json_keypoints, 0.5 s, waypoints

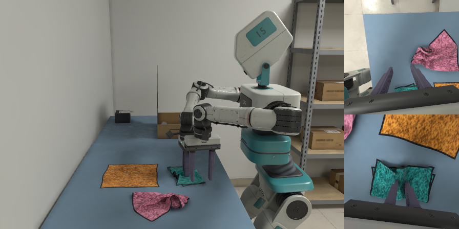R 430 110 14, 0 0 -100, 19 -98 0, 22. L 388 334 98, 0 0 -100, 99 14 0, 60. Base. Camera 527 1413 611, -2 -97 -24, -100 2 0
{"right": {"points": [429.8, 109.7, 134.1, 426.4, 130.5, 14.2, 434.3, 89.8, 14.1]}, "left": {"points": [387.9, 334.2, 218.0, 427.3, 340.0, 98.0, 348.4, 328.7, 98.0]}, "base": [0.0, 0.0, 0.000]}

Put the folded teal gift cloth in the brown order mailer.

{"right": {"points": [430.3, 109.8, 131.1, 427.5, 126.3, 11.2, 433.8, 93.4, 11.1]}, "left": {"points": [388.3, 334.3, 217.8, 427.6, 340.1, 97.7, 348.7, 328.7, 97.8]}}
